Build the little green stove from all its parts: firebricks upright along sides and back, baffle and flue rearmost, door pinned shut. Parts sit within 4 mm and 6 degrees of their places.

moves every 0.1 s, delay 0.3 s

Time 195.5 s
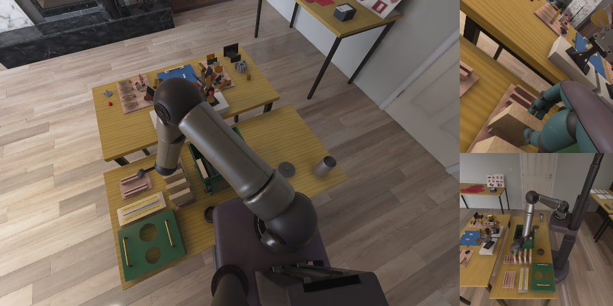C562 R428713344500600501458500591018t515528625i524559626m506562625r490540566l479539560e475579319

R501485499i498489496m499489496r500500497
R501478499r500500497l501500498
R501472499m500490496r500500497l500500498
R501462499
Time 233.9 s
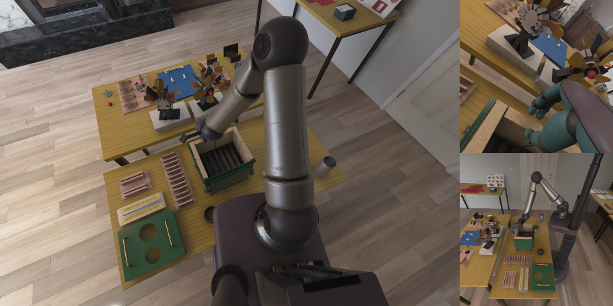C562 R469686366498600501460499592025t515526624i524566626m506566625r490543556l478541551e524556331

R451507456r500500504l501498503e459508495
R448514453l501499503e456517500
R448519452r500500502
R448523451r500500502
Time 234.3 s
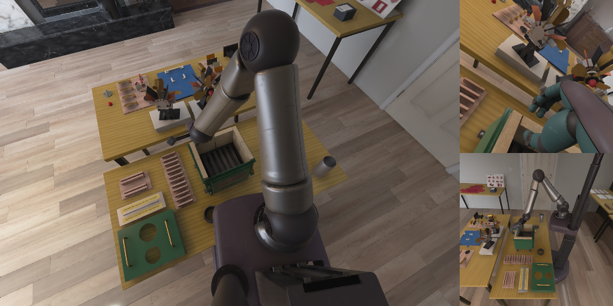C562 R460682359498600501459499591028t515525624i524568626m506567625r490541562l478540556e517553326

R448526452l500500501
R448528452499499500500r500499501
R449529453
R450530454
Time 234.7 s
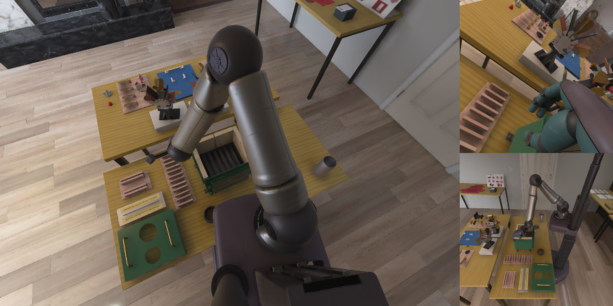C562 R442689342499600501459499591027t515525625i524568626m506567625r490541565l479539559e499561326

R450531454
R451533455
R451535455
R452537456
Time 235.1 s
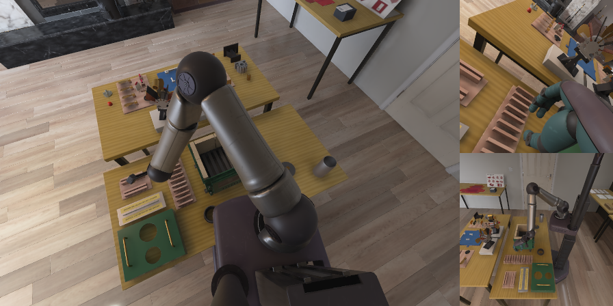C562 R428697330499600500458500591027t515525625i524568626m506567625r490540566l478539559e487569324

R453538457501499500500
R455541458
R456543459
R460546462500500500500
